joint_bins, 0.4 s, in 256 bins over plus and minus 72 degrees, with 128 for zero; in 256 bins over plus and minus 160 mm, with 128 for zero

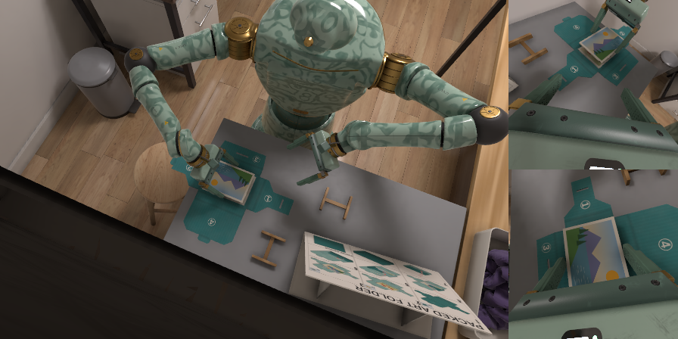R joints 111 63 -96 111 -82 64 -60, 535 -178 42, 8 63 -77, 99 -13 0, 104. L joints 147 41 -123 140 -131 30 54, 458 23 115, 36 -68 -64, -89 -46 0, 110. Torso joints 145. Base. Camera 850 -17 1075, -33 -8 -94, -26 97 1

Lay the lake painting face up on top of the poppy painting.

127 128 128 128 127 127 129 233 128 128 128 128 128 128 128 255 128 128 128 128
